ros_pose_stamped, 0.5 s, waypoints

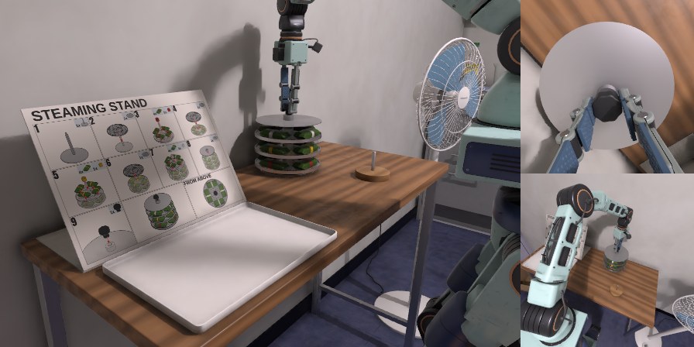R 611 -132 200, 0 1 -100, -87 49 0, 34. Base. Camera 11 917 379, 53 -79 -31, -83 -56 1
pose: {position: {x: 0.6106, y: -0.1320, z: 0.2004}, orientation: {x: -0.507, y: 0.862, z: 0.002, w: 0.003}}
gripper: {position: 0.0339}
base: {forward: 0.0000, left: 0.0000, turn_left: 0.000}

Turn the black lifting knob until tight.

pose: {position: {x: 0.6114, y: -0.1314, z: 0.2014}, orientation: {x: -0.075, y: 0.997, z: 0.001, w: 0.000}}
gripper: {position: 0.0281}
base: {forward: 0.0001, left: 0.0001, turn_left: 0.000}
